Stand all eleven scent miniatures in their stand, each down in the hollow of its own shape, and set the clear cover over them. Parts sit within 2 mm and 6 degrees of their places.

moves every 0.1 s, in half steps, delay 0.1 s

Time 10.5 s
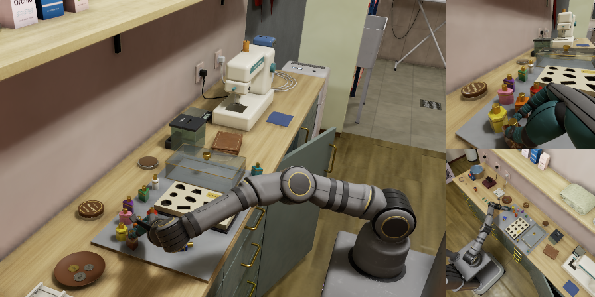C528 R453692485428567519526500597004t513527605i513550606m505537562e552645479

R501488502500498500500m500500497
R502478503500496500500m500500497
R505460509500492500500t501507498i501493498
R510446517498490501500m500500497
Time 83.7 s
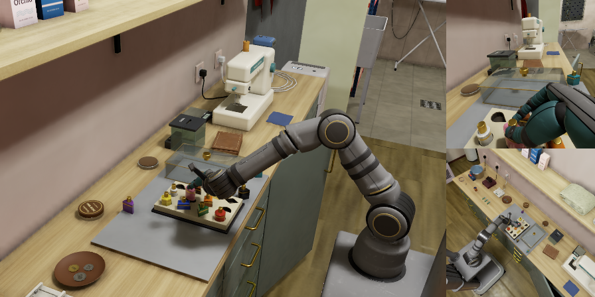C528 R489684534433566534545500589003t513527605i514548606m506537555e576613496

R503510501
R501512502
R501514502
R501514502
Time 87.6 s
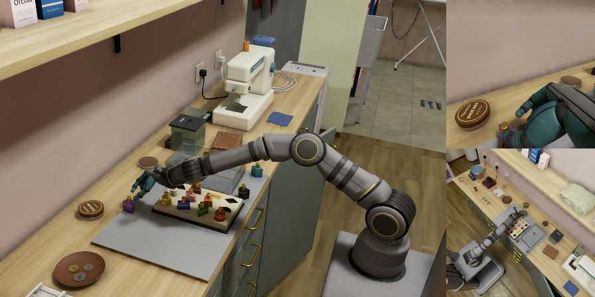C528 R446690526432568474464500593016t513520605i513560606m506536562e564634506

R484514493
hold
R497502499
hold
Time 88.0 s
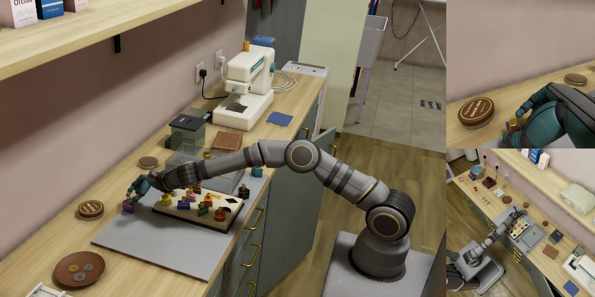C528 R443692524432568474464500593016t513520605i513560606m506536562e561638505

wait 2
Rt500506500i500493500
hold
Rt500506500i500493500
Rt500505500i501493500
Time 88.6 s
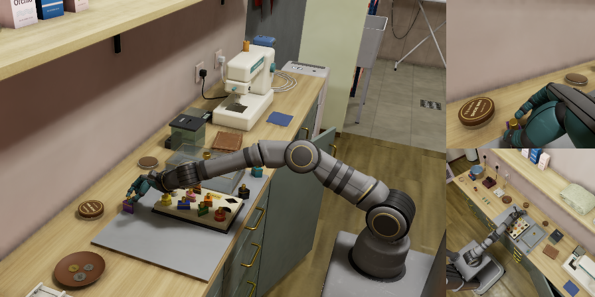C528 R443692524432568474464500593010t513523605i512555606m506536562e561639505

Rt500505500i501493500
Rt500505500i501493500
Rt500503499i500495499
Rt500507497i501492496m500500498
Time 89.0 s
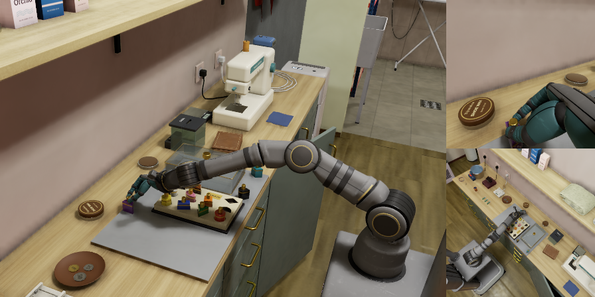C528 R443692524432568474464500593003t513527605i513550607m506536562e561639505

R501494502t501508497i502492496m500500497
R503484501500498500500
R510470501m500500497
R521456499t501507498m500500497
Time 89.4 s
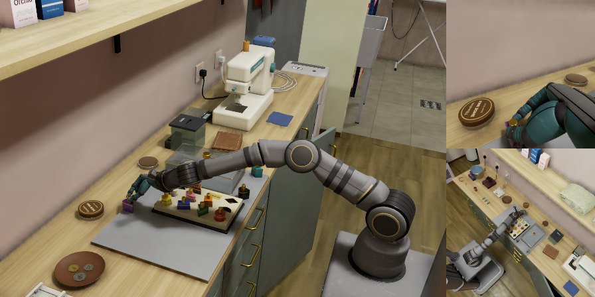C528 R443691524432568474464500593003t512527604i514548606m506536560e561638505

R537446499500498500500
R558440496500496500500i500493498m500500497
R581440496
R602446495500496500500
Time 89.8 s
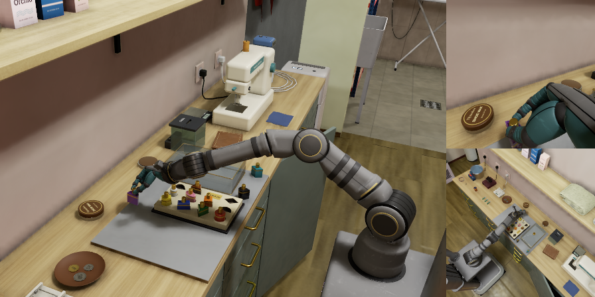C528 R449683524432568473463500593003t512528604i514549605m506536557e567629506

R615456494
R622468497499496498500m500501499
R625478498499496498500
R627486498499496498500
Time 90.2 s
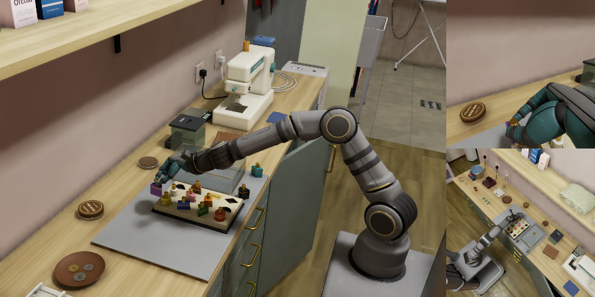C528 R467674523432568472461499592003t512528604i513549606m506537555e581612503

R627494498
R628502500499496498500
R625510502
R619518504499496498500
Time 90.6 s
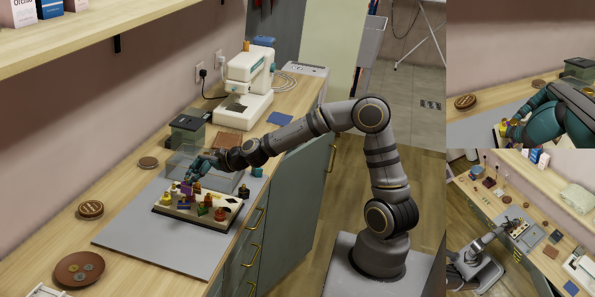C528 R489672523433568471460500591003t512528604i513549606m506538554e599602499

R606526506499496498500
R590532507500494500500
R570536507
R547538505
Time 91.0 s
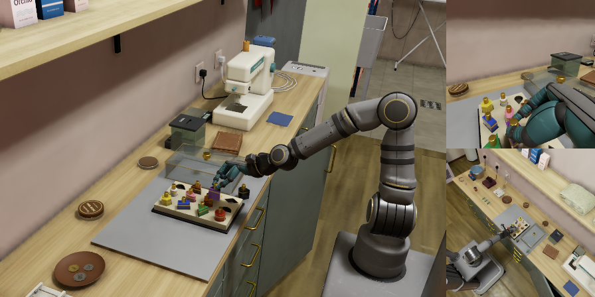C528 R509677523434569469458500591003t512528604i513549606m506538554e614601500

R527536502500498500500
R513530502
R505520501499498498500
hold
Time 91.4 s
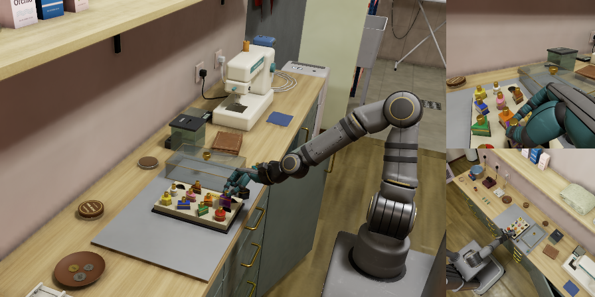C528 R515683524434568468456500590003t512528604i513549606m506538554e619603507

hold
Rt502507498
hold
hold
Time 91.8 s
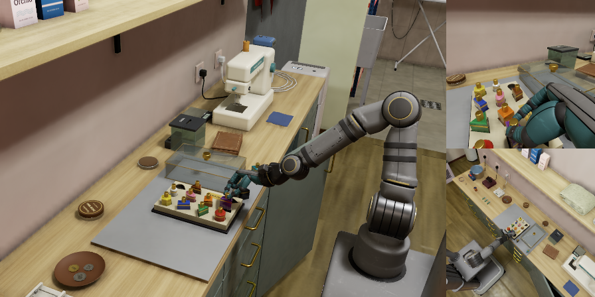C528 R516685524435569468456500590003t513528604i513549606m506538554e619604508

R498500501
R498504501499504498500
R498508501498504497500
R498512501
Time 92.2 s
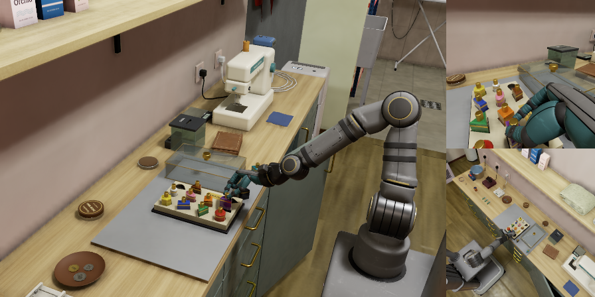C528 R515685524435569468456501590003t513528604i513549606m506538554e618604508

R498514501
R500514500
R500514500
R500514500
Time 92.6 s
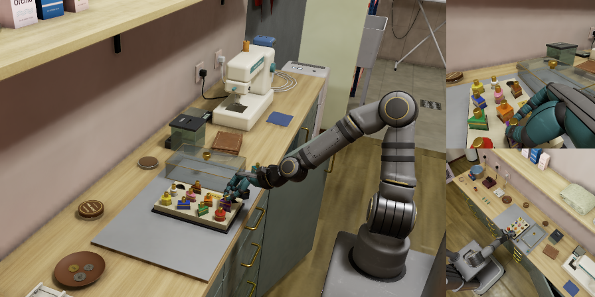C528 R515687524435569468457502590003t513528604i513549606m506538554e617604509

R500514500
R500510500
R500506500
hold
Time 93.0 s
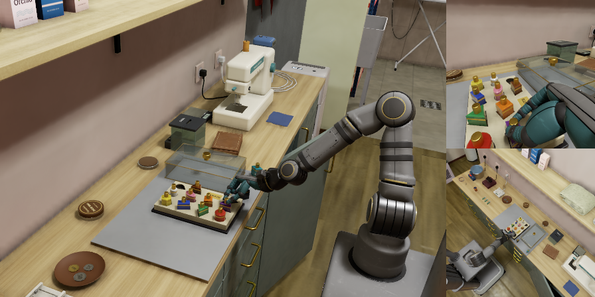C528 R515689524435569468457502590003t513528604i513549606m506538554e616605511

hold
hold
R498500501
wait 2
Rt500505499i501495499
Rt500501500i500498500
Rt500499500i500501500
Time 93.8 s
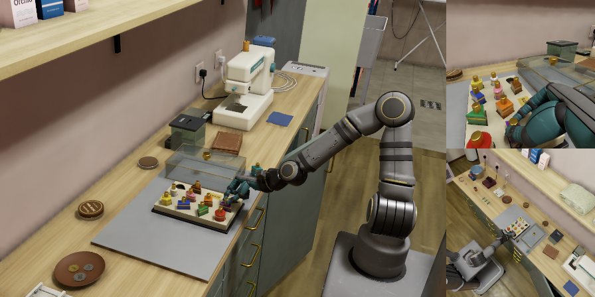C528 R515690524435569468457502590003t513528604i513549606m506538554e616606511

R498498501500502500500t500499500i500501500
R504496507500506500500t500498500i500502500
R509492515500510500500t500498500i499503500
R521488532500516500500t500494500i499508500m500500502
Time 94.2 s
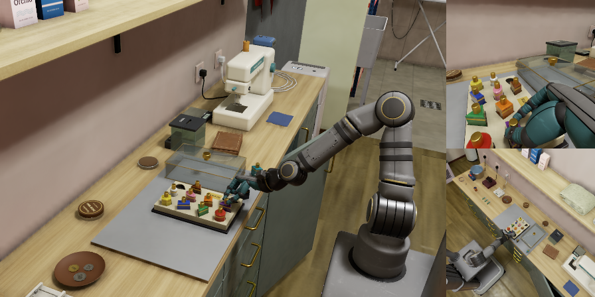C528 R515689524435569469458502591006t513526605i513550606m506538554e616605510

R532486549502520499500t500493500i500508500m500498503
R545488567501526497500i500506499m500500503
R554490582501528497500t500498499m500500502
R560492597501530497500m500500502
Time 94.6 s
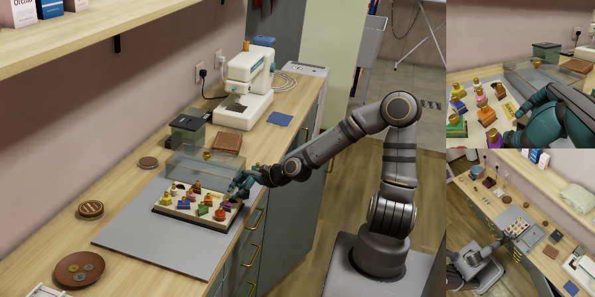C528 R520687532432570477469501595016t513519605i513558606m506536557e618603506

R565494605501530497500t500501500m499500505
R568494611502532496500
R570496612502532496500m500500502
R566498610502532496500m500500501
